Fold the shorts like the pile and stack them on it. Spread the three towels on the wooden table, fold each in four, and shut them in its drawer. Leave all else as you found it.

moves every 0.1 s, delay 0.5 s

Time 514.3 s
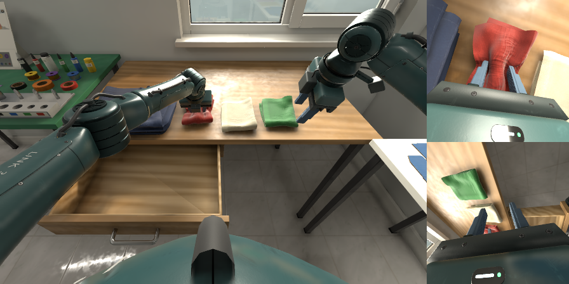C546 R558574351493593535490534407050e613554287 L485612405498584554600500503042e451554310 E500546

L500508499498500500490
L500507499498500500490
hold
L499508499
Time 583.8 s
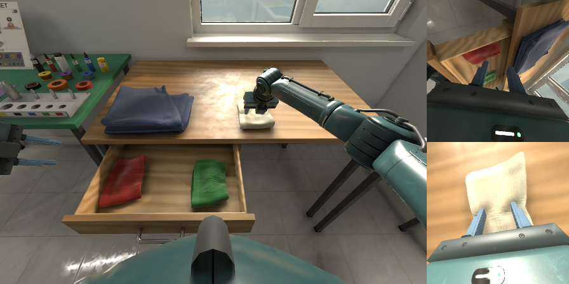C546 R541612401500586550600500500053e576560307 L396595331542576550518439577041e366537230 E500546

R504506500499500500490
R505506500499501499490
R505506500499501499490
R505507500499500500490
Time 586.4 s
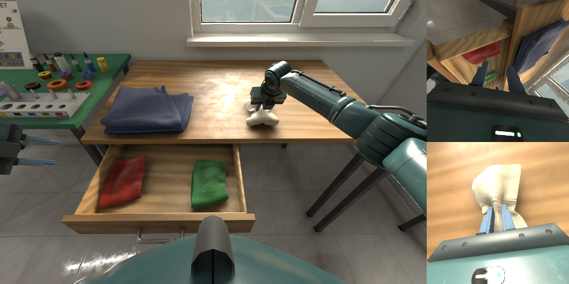C546 R547607401500587550600500500017e579559306 L396595330542576550518439577041e366537230 E500546

R498488494
R496489491
R496489488
R496489487
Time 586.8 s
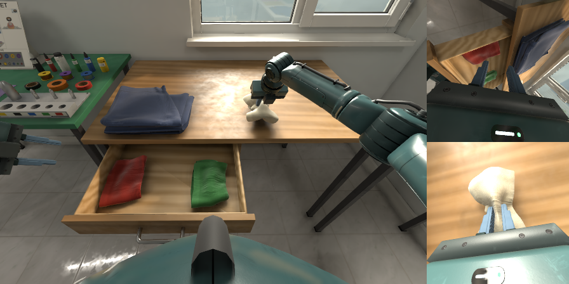C546 R546601400501587550600499499017e580556306 L396595330542576550518439577041e366537230 E500546

R496489486499500500500
R496490486
R497494491
hold
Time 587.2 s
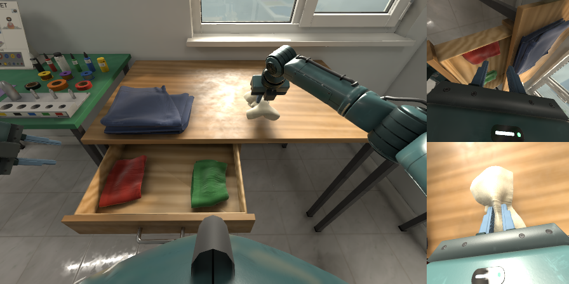C546 R545596397501587550600499499017e583555306 L396595330542576550518439577041e366537230 E500546

hold
hold
hold
hold
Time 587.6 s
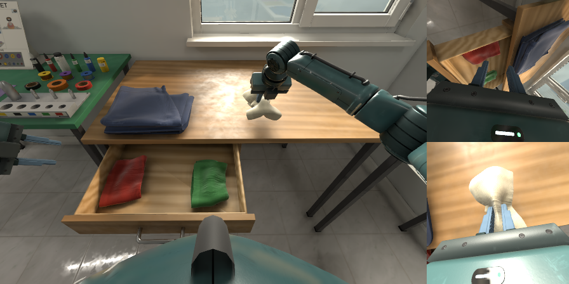C546 R543591391501587549600499499017e587554305 L396595330542576550518439577041e366537230 E500546

hold
hold
hold
hold
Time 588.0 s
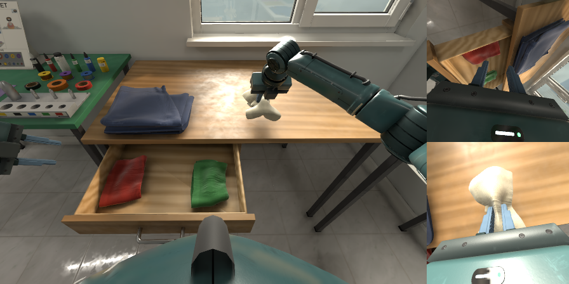C546 R543591391501587549600499499017e588553304 L396595330542576550518439577041e366537230 E500546

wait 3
R496498486
R491496473501500500500
R489495470
R488497471500500501500
R486498471
R484497472
R482498474
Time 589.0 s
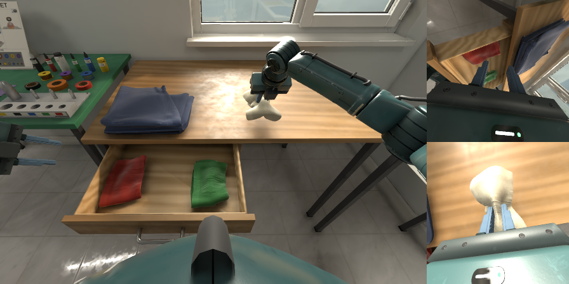C546 R542591388501587549600499499017e589554304 L396595330542576550518439577041e366537230 E500546

R481499475500500500500
R481499476
R480499477
R478500478
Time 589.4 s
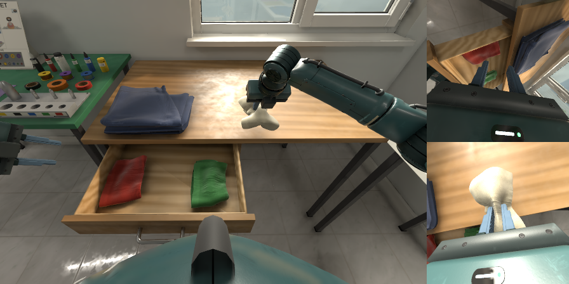C546 R537589375500586550600500500017e594555301 L396595330542576550518439577041e366537230 E500546

R476501479e490501505
R473502479501500500500e485500507
R469502479
R466502480
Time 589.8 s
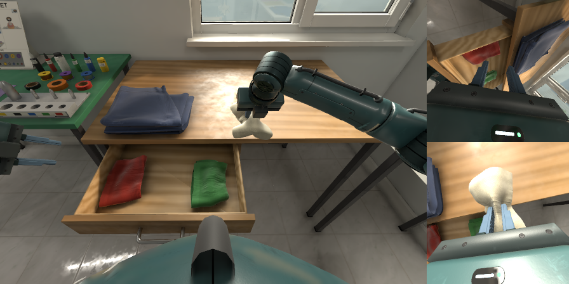C546 R529588364501586551600500500017e593556301 L396595330542576550518439577041e366537230 E500546

R465503482
R465504484
R466505485501500501500
R467505488
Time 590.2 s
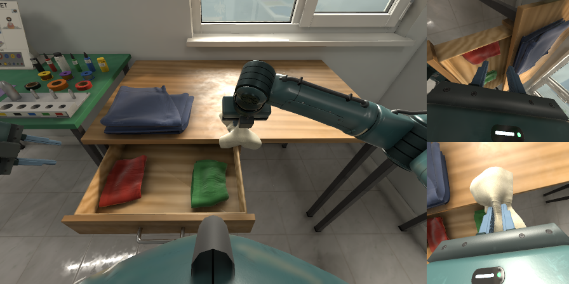C546 R518589354500586551600500500017e588557303 L396595330542576550518439577041e366537230 E500546

R468505491
R468506493
R468508494
R467511495501499500500
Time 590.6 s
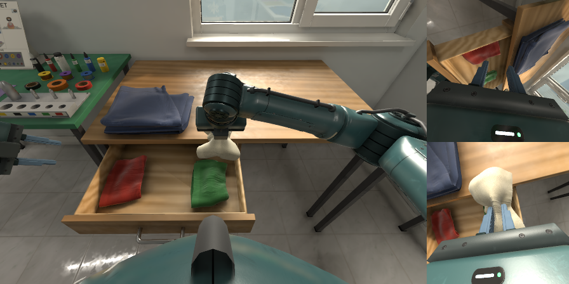C546 R503590346501586551600500499017e575558307 L396595330542576550518439577041e366537230 E500546

R467513497
R469514498
R472515497
R479516498
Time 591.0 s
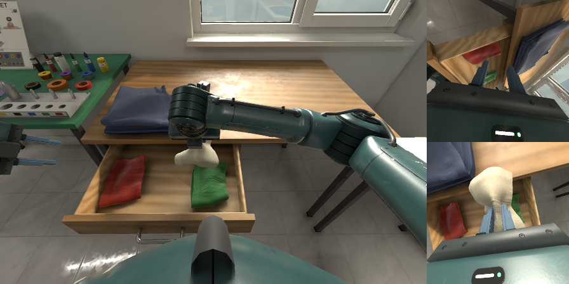C546 R488593342500585552600500499017e562560309 L396595330542576550518439577041e366537230 E500546

R485517499
R492517500
R496517500
R498518500
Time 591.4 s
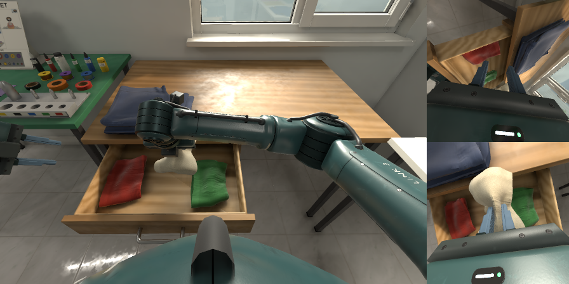C546 R474598340500585552600500500017e549561308 L396595330542576550518439577041e366537230 E500546

R498518500
R499519501
R499520501
R499521501
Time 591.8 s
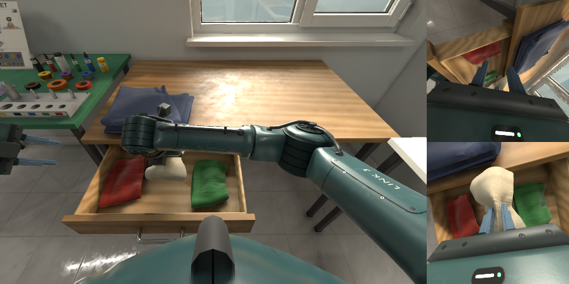C546 R467606340500585552600500500017e542564306 L396595330542576550518439577041e366537230 E500546

R499520501
R500511501
R500503500
hold
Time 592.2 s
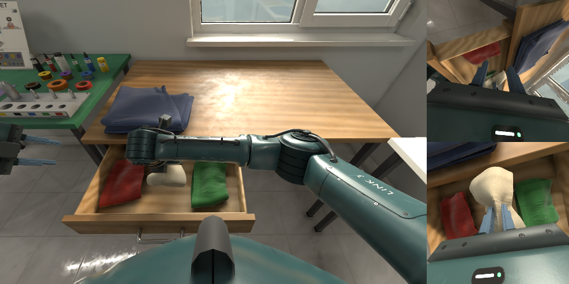C546 R466614340500585552600500500017e541568304 L396595330542576550518439577041e366537230 E500546

hold
hold
hold
hold
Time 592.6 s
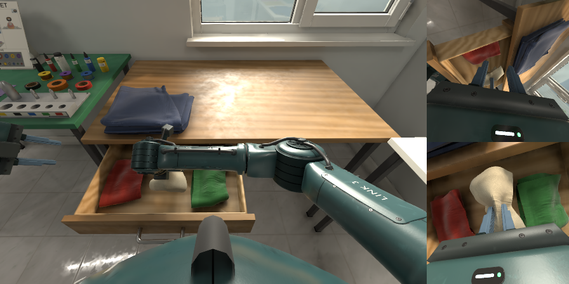C546 R466622341500585552600500500017e541571303 L396595330542576550518439577041e366537230 E500546

hold
R498505500
R497511500
R497513500
R498511500
R499510500
R500510500
R502510500
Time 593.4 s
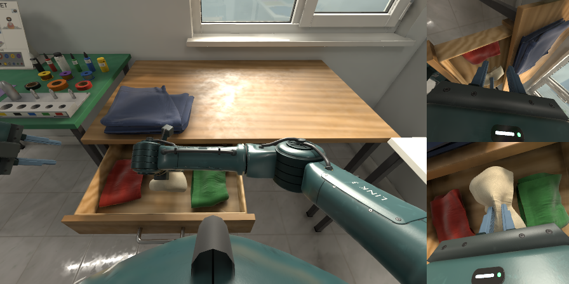C546 R465623341500585552600500500017e540571303 L396595330542576550518439577041e366537230 E500546

R503509499
R506509497
R507509496
R506508496
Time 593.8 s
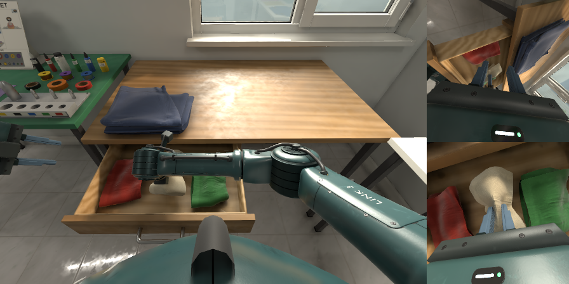C546 R465629341500585552600500500017e539574301 L396595330542576550518439577041e366537230 E500546

R504507496
R502506497
R500505498
R499505497
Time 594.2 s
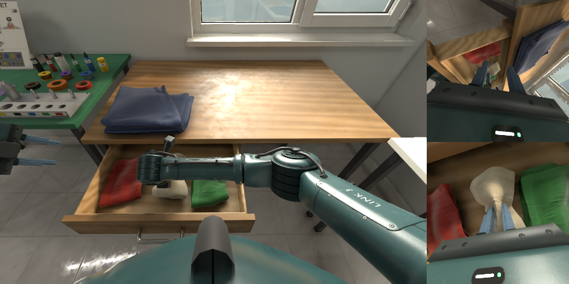C546 R466632340500585552600500500017e540575300 L396595330542576550518439577041e366537230 E500546

R498505496
R497505497
R496504497
R495503497
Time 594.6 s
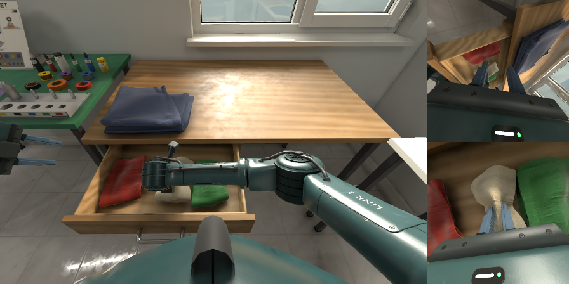C546 R468636338500585553600500500017e542577300 L396595330542576550518439577041e366537230 E500546

R494503498
R496502499
hold
hold
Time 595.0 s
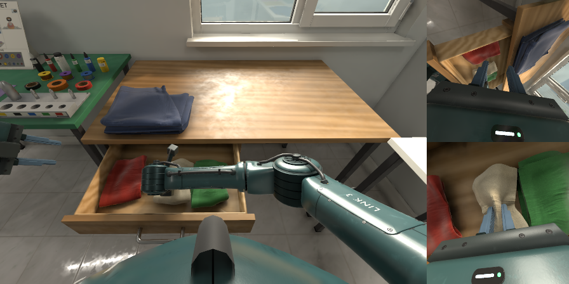C546 R467638337500585552600500500017e541578299 L396595330542576550518439577041e366537230 E500546

R499501500499500500515
R499501500499500500507
R498500500500500500512
R498500500
